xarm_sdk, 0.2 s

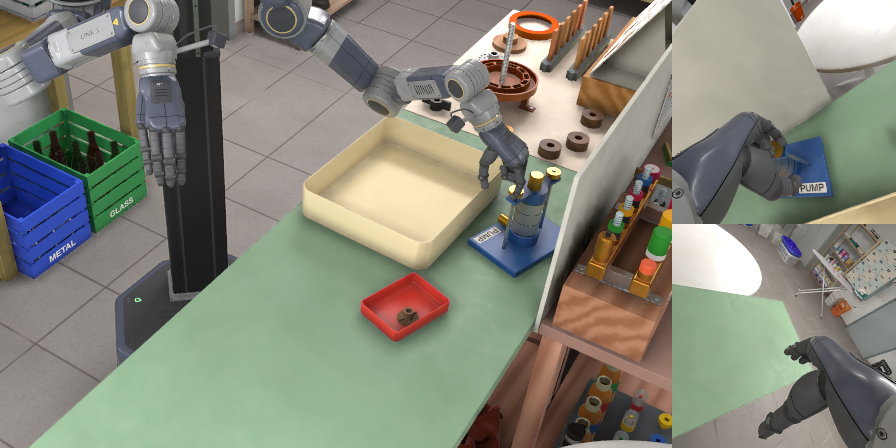R 574 -56 394, 0 0 -100, 100 0 0, 96, tips 15 -12 123, 21 106 124, 4 106 125, -13 107 122, -28 104 102. L 471 595 179, 0 -1 -100, -69 -73 0, 30, tips 16 -15 124, 16 -78 125, 7 -44 74, -10 -40 66, -22 -39 60. Base. Camera 1816 -82 1268, -75 19 -64, 21 98 5
right.set_servo_cartesian([573.8, -55.9, 394.1, -179.8, 0.1, 90.0])
right.set_gripper_position(850)
right.move_thumb(15.0, -12.0, 123.1)
right.move_index(21.1, 105.6, 124.2)
right.move_middle(4.0, 106.3, 125.3)
right.move_ring(-12.5, 106.7, 121.6)
right.move_little(-28.1, 104.4, 102.2)
left.set_servo_cartesian([471.4, 595.1, 178.7, 179.9, -0.4, -43.3])
left.set_gripper_position(269)
left.move_thumb(15.5, -15.3, 124.4)
left.move_index(16.1, -77.7, 125.1)
left.move_middle(6.5, -43.7, 74.2)
left.move_ring(-9.9, -40.1, 65.9)
left.move_little(-21.5, -38.6, 59.8)
base.move(0.0, 0.0, 0.0)

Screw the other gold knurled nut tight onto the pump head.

right.set_servo_cartesian([572.8, -55.7, 394.6, -179.9, 0.2, 90.0])
right.move_thumb(14.9, -12.0, 123.1)
left.set_servo_cartesian([463.3, 588.8, 178.8, 179.8, -0.4, -43.1])
left.set_gripper_position(244)
left.move_thumb(15.6, -14.6, 124.2)
left.move_index(16.5, -71.5, 124.7)
left.move_middle(6.7, -43.8, 73.9)
left.move_ring(-9.9, -40.1, 65.4)
left.move_little(-21.3, -38.6, 59.9)
base.move(-0.1, 0.2, 0.0)
